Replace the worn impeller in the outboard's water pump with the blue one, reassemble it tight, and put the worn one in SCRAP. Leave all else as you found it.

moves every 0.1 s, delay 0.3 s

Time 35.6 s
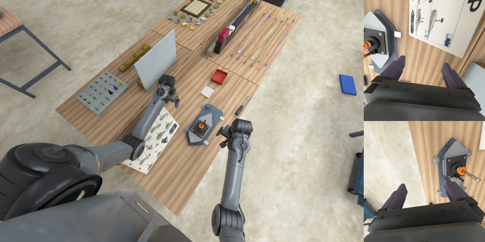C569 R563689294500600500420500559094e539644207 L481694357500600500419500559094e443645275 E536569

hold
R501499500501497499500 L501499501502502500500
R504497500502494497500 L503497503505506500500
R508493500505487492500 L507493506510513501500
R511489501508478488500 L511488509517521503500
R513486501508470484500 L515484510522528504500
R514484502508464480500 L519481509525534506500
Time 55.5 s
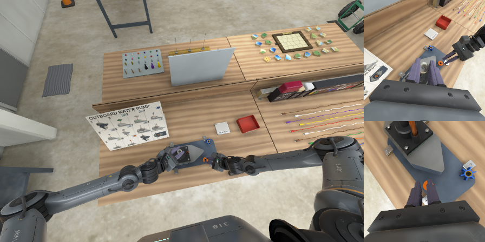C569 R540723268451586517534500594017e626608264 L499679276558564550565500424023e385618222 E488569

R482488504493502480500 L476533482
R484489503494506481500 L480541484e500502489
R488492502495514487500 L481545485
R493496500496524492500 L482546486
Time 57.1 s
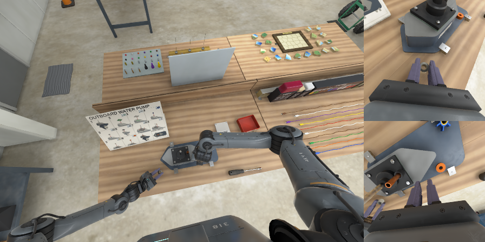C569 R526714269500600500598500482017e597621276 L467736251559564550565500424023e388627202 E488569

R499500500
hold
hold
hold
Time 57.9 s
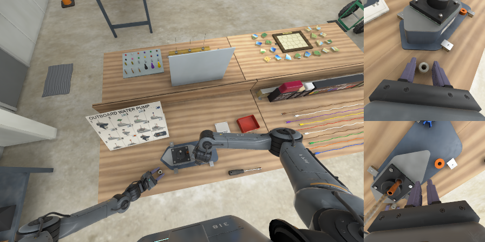C569 R526714270500600500593500464017e597622275 L467738251558564550565500424042e389629202 E488569

R493503500501547501500 L486477493497500503500
R494503500500552500500 L498481510493500508500
R493503500500553501500 L508486527488500513500e494488526
R493503501500553501500 L514486539484500517500
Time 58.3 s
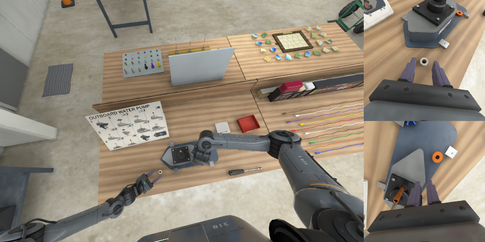C569 R524714270499600500569501427017e597624273 L461731247557566549565500424039e383623200 E488569

R494504500500553501500 L516485542482501520500
R494504499500552501500 L516485542482501521500e524502564
R494503500499552501500 L515485542482500521500e537498579
R494503501499551501500 L513484542483500521500e551497581
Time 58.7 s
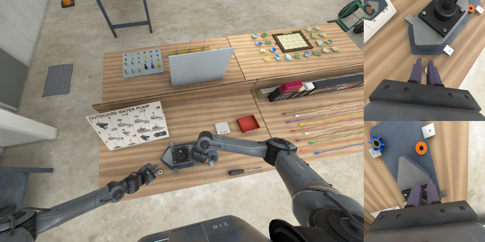C569 R521716270498600501495501400017e596630267 L465724259541584534565499424017e380617209 E488569

R493503500499550501500 L514485540484500520500e562498572
R493503498499551502500e496511483 L522493529486500515500e564502553
R494503499500553502500 L531503518490500508500
R493503499499553501500 L534511508494500502500
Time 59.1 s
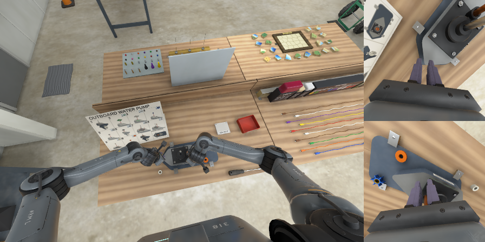C569 R519718270498600501426499432017e594636259 L471717277513598511564500423017e395617239 E488569

R492504499498553502500 L530513502497500499500
R491503500499553502500e490515465 L518509500
R492503500499551502500e485519446 L508504500
R493503499499544502500e484516442
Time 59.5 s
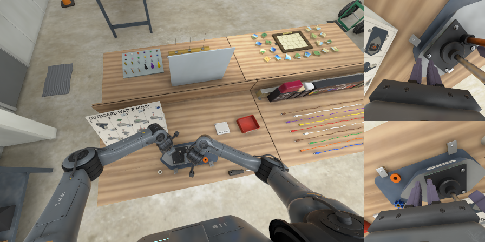C569 R515719269497600502400497506017e591642250 L484719284504600498564496423017e418619255 E488569

R496503498499533501500e489509454
R499500501500519500500e495503475
hold
hold
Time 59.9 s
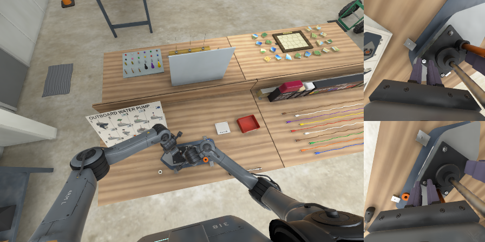C569 R513721269495600502429496570017e585649230 L487721283504600498564496423017e423620256 E488569

R500500500
hold
hold
hold
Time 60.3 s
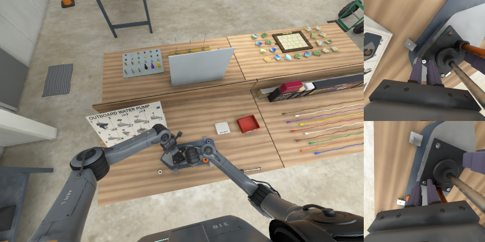C569 R513721269496600502437496577017e583650223 L487721284504600498564496423017e423620256 E488569

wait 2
R499505500500501500500 L500504501499500500500
R500509500e505499503 L500508501
R501509501e505499501 L500509500
R501507499500500501500e504499500 L500507500
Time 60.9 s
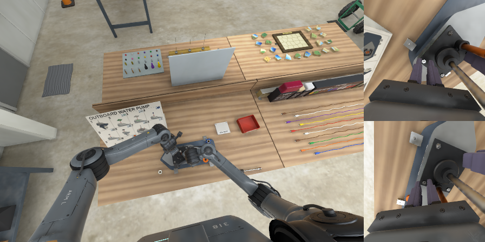C569 R512721269496600503436495577017e583650223 L487721284504600498564496423017e423620256 E488569

R500504500 L500504500
hold
hold
R499500500500500500483 L499500500500500500483
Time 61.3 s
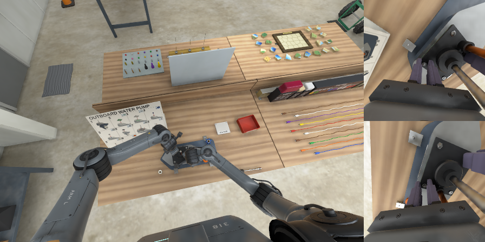C569 R513725269495600502437495578017e585649224 L487725284504600497564495423017e425621256 E488569

hold
hold
hold
hold
hold
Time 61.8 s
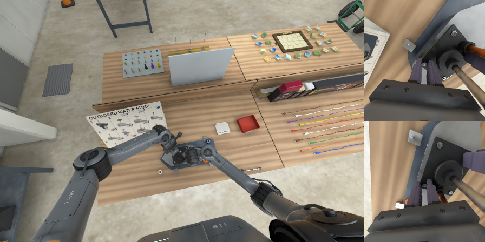C569 R513725269495600503437495577015e585649225 L487725284504600497564495423017e425621255 E488569

hold
hold
R500500500501486500500e500500500 L500500500499486500500
R500500500502470499500 L500500500499470500500
R500499500502456499500 L500500500498457501500
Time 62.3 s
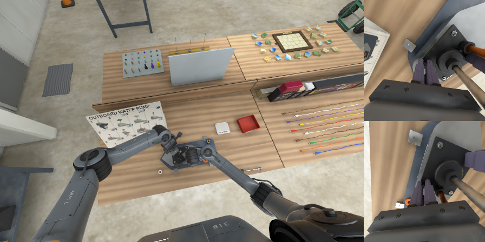C569 R513725269495600502437495577009e585649225 L487725284504600497564495423009e425621256 E488569

R499499500503446499500e508492536 L500500500497449501500
R499500500503442499500 L500500500497446501500
R499500500503442499500 L500500500497445501500
R500500500503442499500 L500500500497444501500
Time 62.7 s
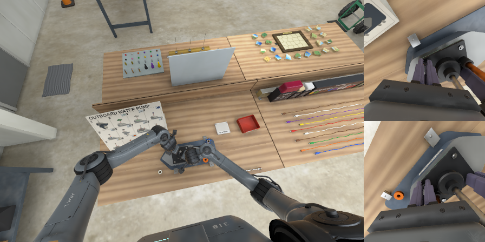C569 R513724269495600502407495537009e586649229 L487724284505600498593495464009e424625252 E488569

R500500500503441499500e505485538 L500500500497444501500
R500500500503441499500 L500500500497444502500
R500500500503442498500 L500500500497445502500
R500500500503442498500 L500500500497445502500
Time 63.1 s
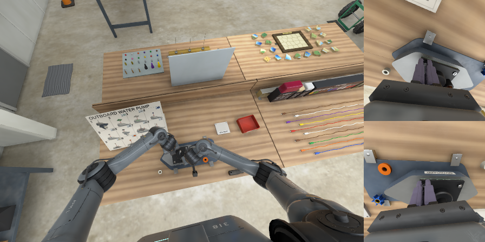C569 R513725269495600502413497451009e589644246 L487725284505600498589497546009e425631245 E488569

R500500500503442498500 L500500500497444501500
R500500500503442499500e496483528 L500500500497444501500
R500500500504442499500 L500500500497445502500e515514478
R500500500504442499500 L500500500497445502500
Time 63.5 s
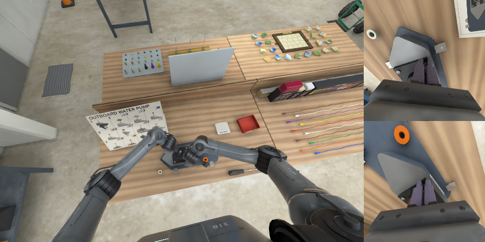C569 R513724269495600502484501401009e590637260 L487724284505600498525501597009e428637238 E488569

R500500500503442498500 L500500500497445501500
R500500500503441498500 L500500500497444501500
R500500500503441499500 L500500500497444501500
R500500500503441499500 L500501500497445501500
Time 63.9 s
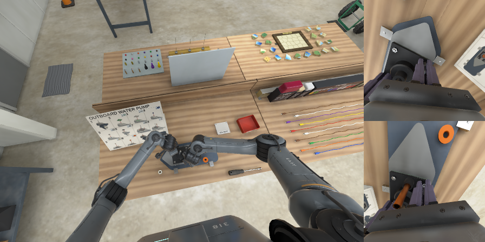C569 R512725269495600502566505425009e588630271 L487725284504600498444504583009e434643228 E488569

R500500500504444498500e486482520 L500501500497447501500
R500500500503452499500 L500501500497454501500
R501500500502463499510 L500501500498465500510
R501500500501479499508 L500501500499480500508
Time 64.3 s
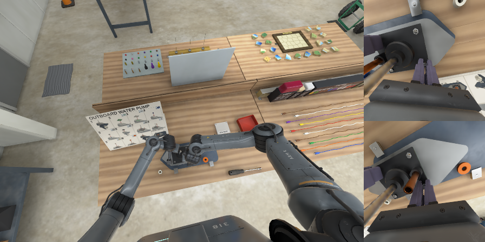C569 R512725269495600502600505504009e583623280 L487725284504600498401504513009e441648218 E488569

R501500500501492499500 L500501500500492500500
hold
R501500500500503500500 L500501500500503500500
R499500501499517501500 L501500500501518500500
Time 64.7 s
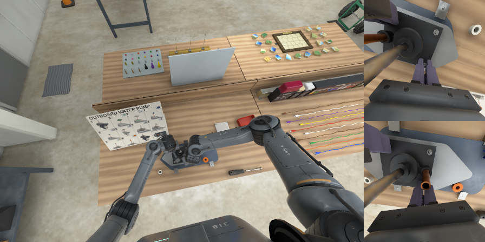C569 R512724269495600503587503549009e579617285 L487724284505600497405504469009e446650211 E488569

R498500501499534501500 L501500500502534499500
R499500500498547501500 L500500500502547499500
R500500500497555501500 L500500500502555499500e483492527
R501500500497558501500 L500500501502558498500
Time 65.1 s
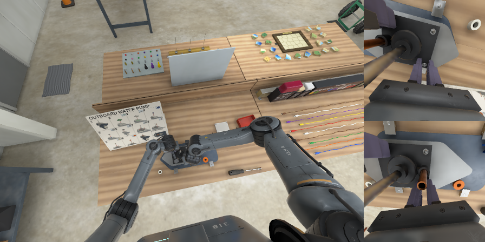C569 R513724269495600503594504533017e580618284 L487725284504600498401504485017e445650212 E488569

R500500500498558501500 L499499501502559498500
R500500499498558502500e508515480 L500500499502559499500
R499500500498558502500 L500500499502558499500
R500500501498559501500 L500500500502558498500
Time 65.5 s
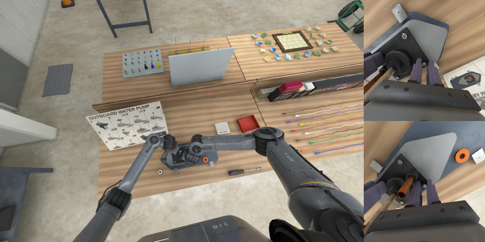C569 R513724269496600502588505453017e585626277 L487724284504600498423505563017e438646222 E488569

R500501500497559501500 L500500500502558498500
R499500499497558502500 L500500500502558498500
R500500500498558502500 L501500500503558498500
R500500500498558501500e502514475 L500500500503558498500
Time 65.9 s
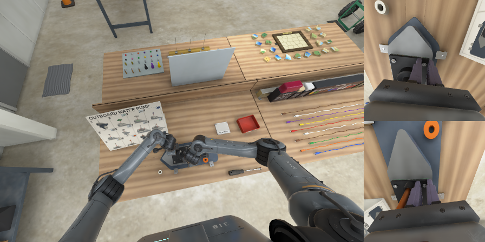C569 R512724269496600503519503402017e588633267 L487725284504600498501502600017e431641233 E488569

R499500499497558501500 L500500500502558499500
R499500500498558502500 L500499501502558499500
R500500500498559502500 L501499500503558498500
R500500499497558502500 L500500499503558498500
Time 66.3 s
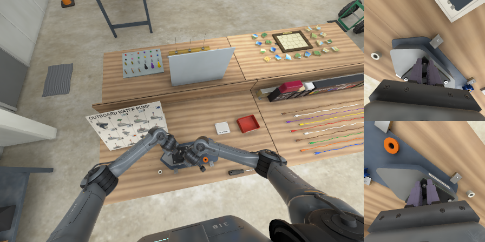C569 R513724269496600502436499423017e590640256 L487725284505600498578498563017e426634242 E488569

R499500499497557501500e494511465 L499500500502557498500
R500500500498551501500 L501500501502551499500
R500500501499540501491 L501500501502541499491
R501500500499524500500 L501500500501525499500
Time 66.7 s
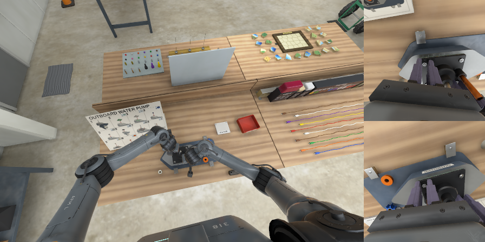C569 R512724269495600502400495502017e589646240 L487725284505600498598495479017e424627250 E488569

R499499500500509500500 L499499500500509500500
L499500500500502500500
R500500501500497500500 L500500500500498500500
R500500501501483500497 L500500500499483500500
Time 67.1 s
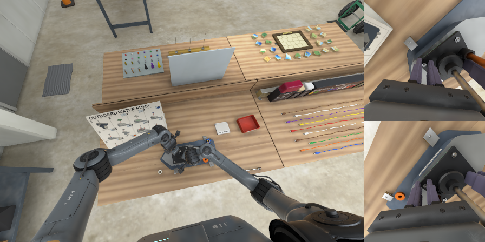C569 R512725269495600502414495550015e586649229 L487725284505600497575495434017e425622255 E488569

R500500501502467499500e507494526 L500500500498466501497
R500500501503453499500 L500500500498453501500
R500500501503444499500 L500500500498445501500
R500500501503441499500 L500500500497442501500
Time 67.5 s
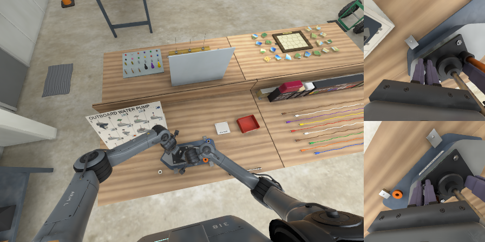C569 R513724269495600502406495535009e586649230 L487725284505600497585494448009e425623254 E488569

R500500501503441498500 L500500500497442501500
R499500501503441498500 L500500500497442502500
R499500501503441499500e500484535 L500500500497441501500
R499500501503441499500 L501500500497441501500
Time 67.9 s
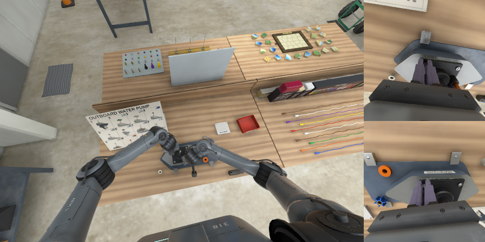C569 R513725269495600502411497455009e589644245 L487725284505600498596496527009e425629248 E488569

R499500501503440499500 L501500500497442501500
R499500501503440499500 L501501500497442501500e513516478
R499500500503441498500 L501501500497441501500
R499500500504441498500 L501501500497441501500
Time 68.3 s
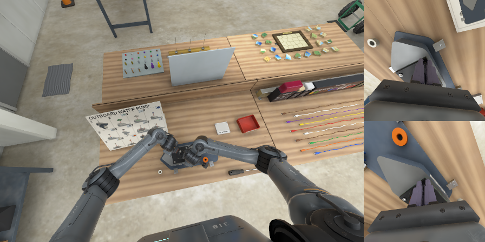C569 R513724269496600502478501402009e590637260 L487724284504600498539500592009e427636240 E488569

R499500500503441499500 L501501500497442501500
R499500500503441499500e491481524 L501501500497442501500
R500500500503441499500 L501501501497441501500
R500500500503441499500 L501501501497441501500
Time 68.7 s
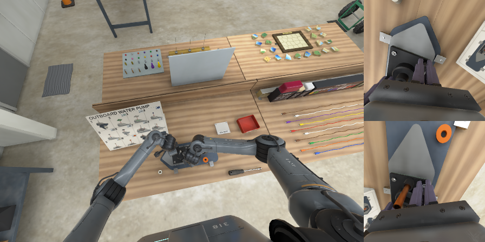C569 R513724269496600502563504422009e587631270 L487724284504600498454504588009e432642230 E488569

R500501500503443499500 L501501501497443501500
R500501500503450498500 L500501501497449501500
R501501500502459498508 L500501501498459501508
R501501500501475499500 L500501500499475501500
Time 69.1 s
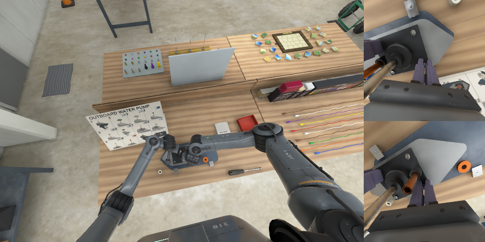C569 R512724269495600503600505500009e583623280 L487724284504600498402505520009e440648219 E488569

R501501500500490500500 L500501500500490500500
hold
L500501501500500500500
L501500501
